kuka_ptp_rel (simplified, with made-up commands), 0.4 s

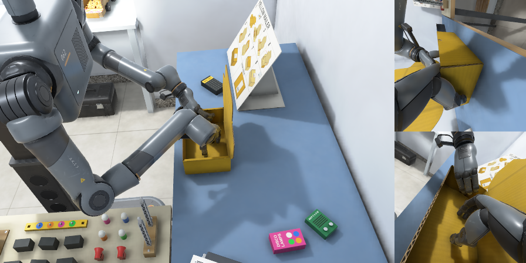R joints 12 19 -39 101 42 -65 -33, 464 -2 19, 1 0 -100, 27 96 0, 49, tips 17 14 124, 27 79 125, 6 80 124, -16 80 121. L joints -13 37 -34 117 32 -25 -73, 473 132 33, 76 2 -65, -4 100 -1, 7, tips 16 -34 123, 24 -57 123, 6 -58 123, -14 -58 121. Torso joints 760. Base. Camera 458 -790 932, -2 69 -72, 100 -5 -8

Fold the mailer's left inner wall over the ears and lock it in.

R: PTP_REL {A1 -0.12, A2 0.05, A3 -0.01, A4 0.11, A5 -0.06, A6 0.05, A7 -0.01}
R: GRIP(48.8)
R: SET_index({index_x -0.2, index_y 1.3, index_z 0.0})
L: PTP_REL {A1 0.72, A2 0.92, A3 0.33, A4 1.44, A5 0.87, A6 -2.93, A7 1.92}
L: GRIP(12.7)
L: SET_thumb({thumb_x -0.8, thumb_y 4.8, thumb_z 0.7})
L: SET_index({index_x 0.1, index_y -2.9, index_z 0.3})
L: SET_middle({middle_x 0.0, middle_y -2.6, middle_z 0.0})
L: SET_ring({ring_x 0.0, ring_y -3.1, ring_z 0.2})
